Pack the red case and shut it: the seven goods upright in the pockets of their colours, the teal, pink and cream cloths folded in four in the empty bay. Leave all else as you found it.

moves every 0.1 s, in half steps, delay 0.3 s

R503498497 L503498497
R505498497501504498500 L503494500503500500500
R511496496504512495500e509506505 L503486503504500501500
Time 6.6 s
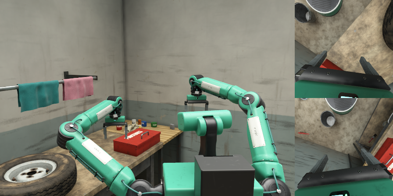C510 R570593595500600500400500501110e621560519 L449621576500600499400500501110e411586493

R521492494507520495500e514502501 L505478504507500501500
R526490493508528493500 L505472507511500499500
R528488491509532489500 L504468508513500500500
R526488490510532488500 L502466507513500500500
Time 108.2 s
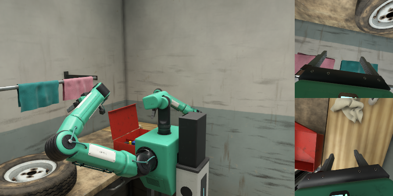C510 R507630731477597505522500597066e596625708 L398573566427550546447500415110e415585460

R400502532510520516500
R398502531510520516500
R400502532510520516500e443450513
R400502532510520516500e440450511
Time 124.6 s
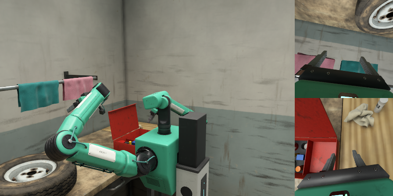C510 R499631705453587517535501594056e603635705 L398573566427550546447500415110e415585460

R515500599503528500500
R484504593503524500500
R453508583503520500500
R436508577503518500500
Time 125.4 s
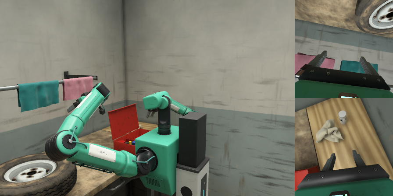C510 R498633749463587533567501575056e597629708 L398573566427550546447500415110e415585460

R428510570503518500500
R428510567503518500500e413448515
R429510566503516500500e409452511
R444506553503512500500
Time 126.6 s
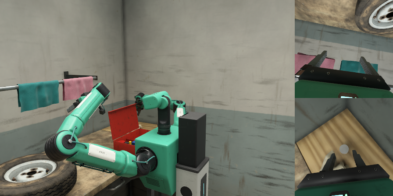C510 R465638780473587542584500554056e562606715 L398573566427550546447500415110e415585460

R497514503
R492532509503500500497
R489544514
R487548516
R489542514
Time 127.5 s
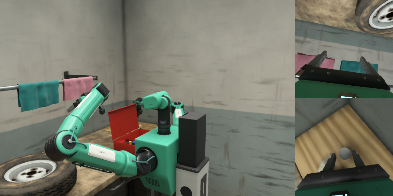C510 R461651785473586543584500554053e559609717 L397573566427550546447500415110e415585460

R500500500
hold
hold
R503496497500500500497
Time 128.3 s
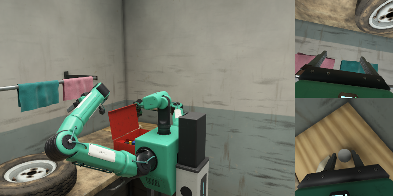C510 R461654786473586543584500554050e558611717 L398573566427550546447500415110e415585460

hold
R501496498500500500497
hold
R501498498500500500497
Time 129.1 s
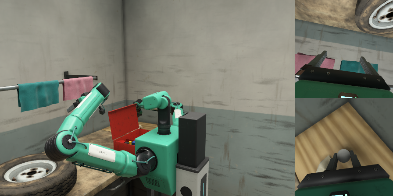C510 R461654786473587542584500554039e558610717 L398573566427550546447500415110e415585460

hold
R503482497
R504464495
R505442494e494476495
R506430492
R511428486
R522436479
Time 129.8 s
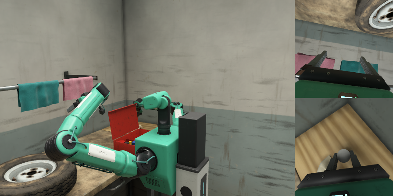C510 R461650786473587542584500554039e558610717 L398573566427550546447500415110e415585460

R543452460500496500500
R562468439500492500500
R571480431500492500500
R572486430500492500500e583532487
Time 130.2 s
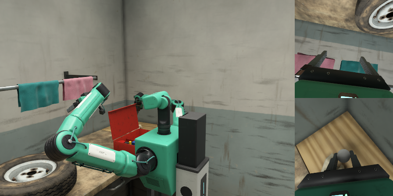C510 R463638784473587542584500554039e560605716 L397573566427550546447500415110e415585460

R571488428500492500500e577534485
R571486428498492499500
R571486428498492499500
R572488430500492500500
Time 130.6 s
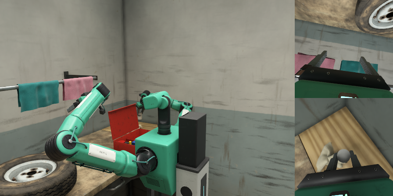C510 R478631770470586541581500559039e578611713 L398573566427550546447500415110e415585460

R572488430500492500500
R567486426498492499500
R549488416498490499500
R528492407498488499500
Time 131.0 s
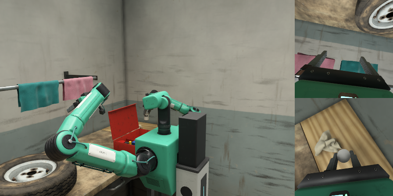C510 R492629756468586540578499563039e592622710 L398573566427550546447500415110e415585460

R505494401497486500500
R488494400497486500500
R481496400498486499500
R478498397500486500500
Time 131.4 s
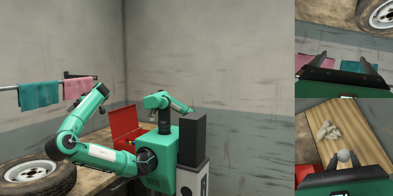C510 R505627740466586538573499568039e600632707 L398573566427550546447500415110e415585460

R473498396500486500500
R468498400498488499500
R459498405497488500500
R449498410499490502500e463436511
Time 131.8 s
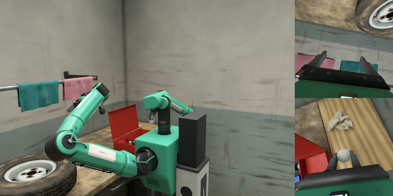C510 R502626716462586533565499576039e600631707 L397573566427550546447500415110e415585460

R444500414500490500500
R442500412498490499500
R442500412497490500500
R443500415499490502500e434420498
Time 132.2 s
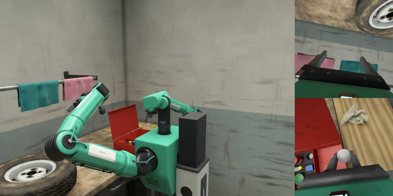C510 R493626696459586530558499581039e593620709 L398573566427550546447500415110e415585460

R441502417499490502500
R437502419499492502500
R428508427
R423514436e400430484
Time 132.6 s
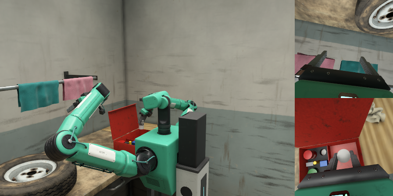C510 R481626677457586527552499585039e580603710 L397573566427550546447500415110e415585460

R427522444e404440479
R434530452
R457538470
R482544488
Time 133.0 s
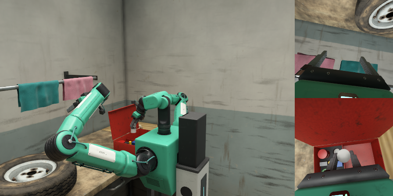C510 R466628662456586526549499587039e561587708 L397573566427550546447500415110e415585460

R497548497
R500546500
R500536500e489508504
R500526500
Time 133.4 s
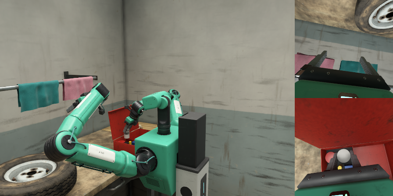C510 R456637655456586525550499587039e547582706 L397573566427550546447500415110e415585460

R501510498
hold
hold
hold
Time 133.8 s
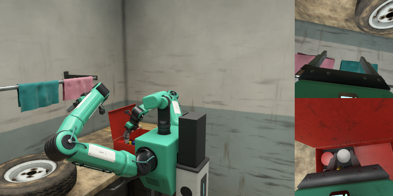C510 R456645655456586525549500587039e544584707 L397573566427550546447500415110e415585460

hold
hold
hold
R502500501
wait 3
R500500500
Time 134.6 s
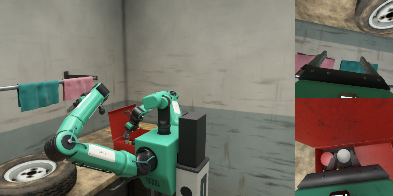C510 R456646655456586525549500587039e544585707 L397573566427550546447500415110e415585460

R499504502
R500504500
hold
R503502500
R503506500
R503510500
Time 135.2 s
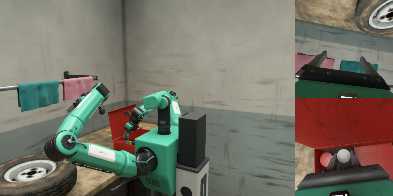C510 R455647655456586525549500587039e544585707 L397573566427550546447500415110e415585460

R501512498
R501512498
R501512498
R503512500
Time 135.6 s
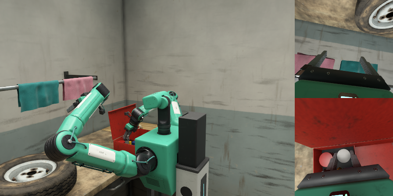C510 R455648656456586525549500587039e543586708 L397573566427550546447500415110e415585460

R503510500
R501506498
R501504498
hold
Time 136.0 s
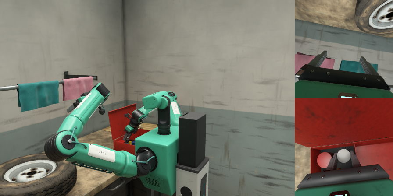C510 R455651655456586525549500587039e542587708 L397573566427550546447500415110e415585460

hold
hold
R503498500500500500506
hold
hold
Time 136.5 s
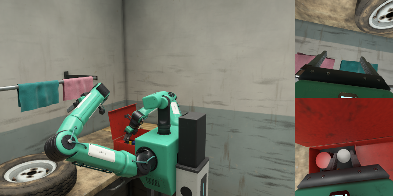C510 R455653655456586525549500587039e542587708 L397573566427550546447500415110e415585460

hold
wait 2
R504488498
R505476497500498500500
R512460492500496500500e519484492
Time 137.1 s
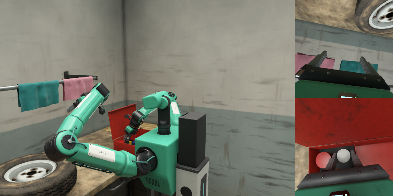C510 R455652655456586525549500587045e542587708 L397573566427550546447500415110e415585460

R518446487500494500500
R524436480500488500500
R524436476500482497500
R516454477500474497500
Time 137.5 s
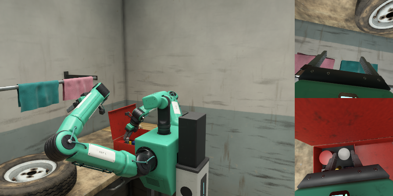C510 R456648655456586524548500588045e544586708 L397573566427550546447500415110e415585460

R508472481500468497500
R503482484501466496500e512510504
R500484484501464496500e507508503
R501482483501464496500
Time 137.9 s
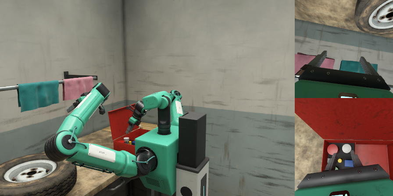C510 R461635649454587517533499595045e551584707 L398573566427550546447500415110e415585460

R502482481501464496500
R501482480501464496500
R499482482501466496500
R501482483501466496500
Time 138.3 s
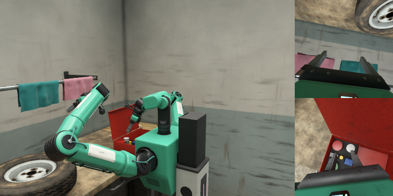C510 R461632646454588506509498600045e553586708 L397573566427550546447500415110e415585460

R502482481501464496500
R502482481501464496500
R502484481501466496500e487500500
R502482481501464496500
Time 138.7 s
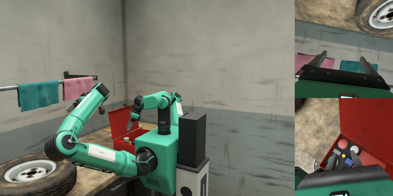C510 R461627642457590494479497598045e551588709 L397573566427550546447500415110e415585460

R504482483501464496500
R503482484501466496500
R501482483501466496500
R504482483501464496500
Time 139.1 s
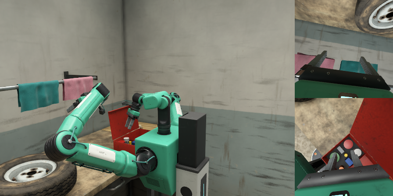C510 R461624638464592484453497588045e548589709 L397573566427550546447500415110e415585460

R504482483501464496500
R504482483501466496500e475496496
R504484483501466496500
R504486488503472497500
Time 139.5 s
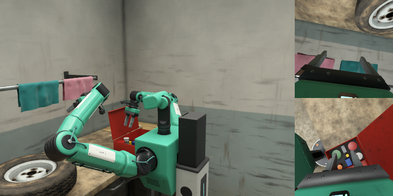C510 R461620634472593476431498572045e543590710 L397573566427550546447500415110e415585460

R502490491501482498500
R504494495500492500500
hold
hold
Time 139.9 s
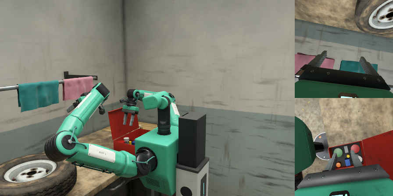C510 R462617631481594472416500555045e538589709 L397573566427550546447500415110e415585460

hold
R500500500 B500501500
B500509500
B500523500
B500538500
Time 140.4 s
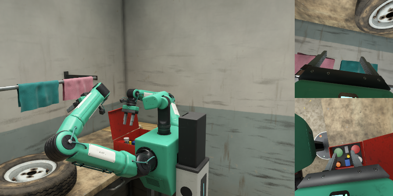C510 R462616631482594471415500553045e537589709 L397573566427550546447500415110e415585460

B500549500
B500553500
B500551500
B500542500
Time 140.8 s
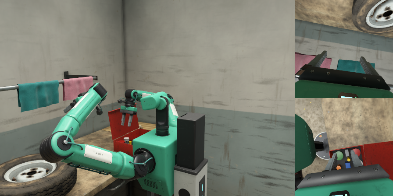C510 R457617624481594471415500553045e532589701 L393573559426550546447499415110e410585452

B500528500
B500512500
hold
hold
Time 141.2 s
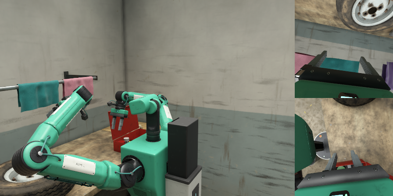C510 R444617604482594472415500553045e520589683 L380573539427550546447500415110e398585434

hold
hold
hold
hold
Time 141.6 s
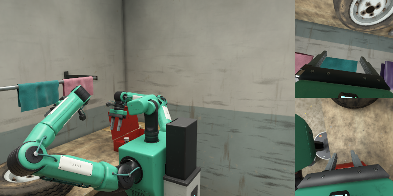C510 R444617603481594471415500553045e519589680 L380573538427550546447500415110e397585432

hold
hold
hold
hold
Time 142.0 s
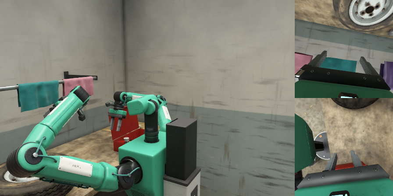C510 R443617602482594471415500553045e519589680 L379573537427550546447500415110e397585431

R503496500 L503496500
R503490500e497492500 L503490500e499492502
R503482500e497484500 L503482500e499484502
R501476498e497476500 L503476500e499476502
R501470498e499472502 L503470500e499472502
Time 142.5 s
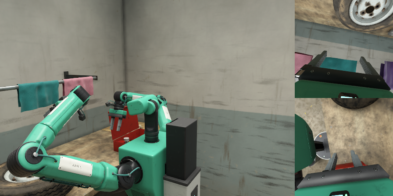C510 R443616603482594471415500553045e519589680 L379573537427550546447500415110e397585431

R503464500e499466502 L503464500e499466502
R503458500e499462502 L504458498e499460502
R503452500e498458499 L504452498e499456502
R503448500e498456499 L503446500e500454503
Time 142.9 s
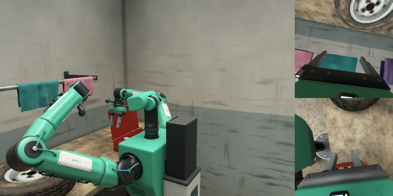C510 R443610603481594471415500553045e519584680 L379567538427550546447500415110e397580432

R503450500e498458499 L501450498e500456503
R503458500e497460500 L501456498e499460502
R501458498e497460500 L503456500e499460502
R501462498e497462500 L503460500e499460502
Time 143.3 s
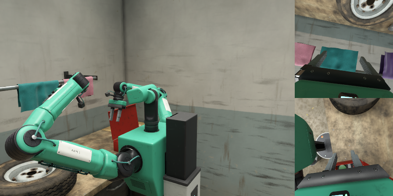C510 R443601603481594471415500553045e519575680 L379558537427550546447500415110e397571432

R503460500e499460502 L503460500e499460502
R503458500e500460500 L503458500e499460502
R503460500e500462500 L503460500e499462502
R503462500e499464502 L503462500e499462502
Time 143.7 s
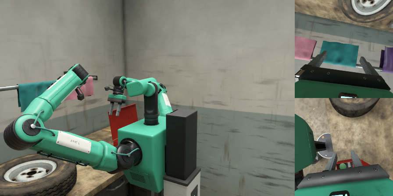C510 R443591603482594471415500553045e519566680 L379547537427550546447500415110e397562432

R503458500e497462500 L503458500e499460502
R503458500e497462500 L503458500e499460502
R504460498e497460500 L503458500e499462502
R504462498e499462502 L503460500e497462500
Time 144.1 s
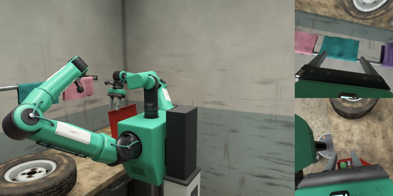C510 R443582603482594471415500553045e519557680 L379539537427550546447500415110e397553432

R503458500e497460500 L503458500e499460502
R501456498e497460500 L504456498e499460502
R501458498e497460500 L504458498e499460502
R503460500e499460502 L501460498e499460502
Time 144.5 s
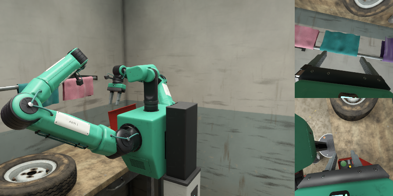C510 R444575603482594471415500553045e519548680 L379531538427550546447500415110e397544432

R503458500e500458500 L503456500e499458502
R503458500e498460499 L503456500e499460502
R503458500e497462500 L503458500e499460502
R503458500e497462500 L503458500e499460502
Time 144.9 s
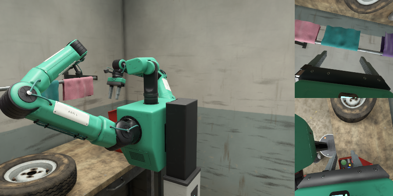C510 R443564603482594471415500553045e519539680 L379521537427550546447500415110e397535432

R503458500e497460500 L503458500e499460502
R503460500e499460502 L504460498e497460500
R503456500e497458500 L504456498e499458502
R503456500e497458500 L503454500e499458502
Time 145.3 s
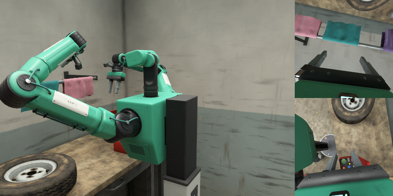C510 R443555603482594471415500553045e519530680 L379512537427550546447500415110e397526432

R504456498e497458500 L503456500e499458502
R504456498e497458500 L503456500e499458502
R503458500e497460500 L503458500e499458502
R503458500e497460500 L504458498e499458502
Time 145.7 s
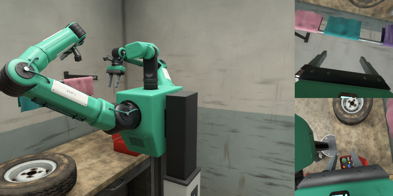C510 R443546603482594471415500553045e519521680 L379502537427550546447500415110e397517432

R503456500e498458499 L504456498e499458502
R503458500e498458499 L503456500e499458502
R501458498e497460500 L503458500e499458502
R503456500e497460500 L503456500e499458502
